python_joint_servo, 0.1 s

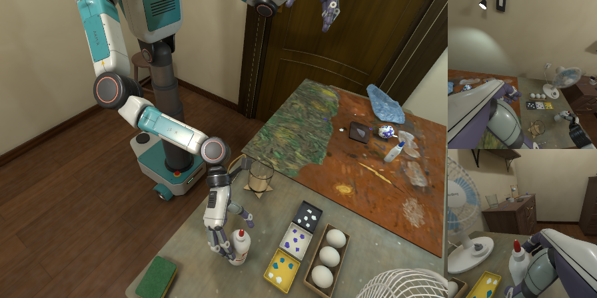R joints 38 30 -34 59 -12 -57 135, 693 -426 55, 72 1 -70, 1 -100 0, 77, tips 15 1 122, 21 93 122, 4 94 123, -12 94 119, -28 94 103. L joints 62 29 -31 103 63 -86 80, 574 43 417, -7 -77 -63, -96 -13 27, 93, tips 15 10 122, 21 -103 119, 4 -105 123, -13 -106 119, -28 -102 98. Torso joints 474. Camera 765 -624 603, -37 56 -74, 82 58 3
right.servo_j([0.669, 0.518, -0.587, 1.025, -0.210, -0.990, 2.351])
right.gripper.move(0.077)
right.move_thumb(0.015, 0.001, 0.122)
right.move_index(0.021, 0.093, 0.122)
right.move_middle(0.004, 0.094, 0.123)
right.move_ring(-0.012, 0.094, 0.119)
right.move_little(-0.028, 0.094, 0.103)
left.servo_j([1.083, 0.506, -0.542, 1.792, 1.105, -1.502, 1.395])
left.gripper.move(0.093)
left.move_thumb(0.015, 0.010, 0.122)
left.move_index(0.021, -0.103, 0.119)
left.move_middle(0.004, -0.105, 0.123)
left.move_ring(-0.013, -0.106, 0.119)
left.move_little(-0.028, -0.102, 0.098)
torso.move(0.474)

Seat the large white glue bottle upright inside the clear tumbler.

right.gripper.move(0.064)
right.move_thumb(0.015, 0.006, 0.122)
right.move_index(0.021, 0.080, 0.123)
right.move_middle(0.004, 0.088, 0.123)
right.move_ring(-0.012, 0.088, 0.119)
right.move_little(-0.028, 0.090, 0.105)
